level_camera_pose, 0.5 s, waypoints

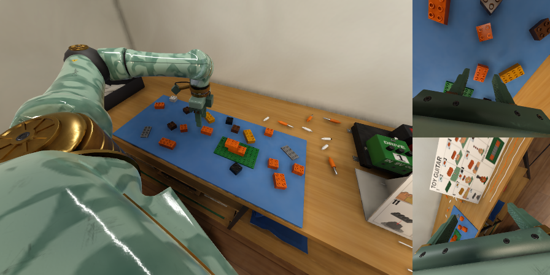R 457 166 -170, 34 74 58, 27 51 -82, 110. L -20 379 429, 1 100 0, 29 -1 96, 51. Base. Head 47 49. Camera 464, 0 75 66, 100 0 0
R614542207534574558527551418110 L495595357501600500529499596051 B500500500 E500500

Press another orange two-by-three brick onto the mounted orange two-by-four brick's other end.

R614542207534574557527551418110 L458597387500600501509499600051
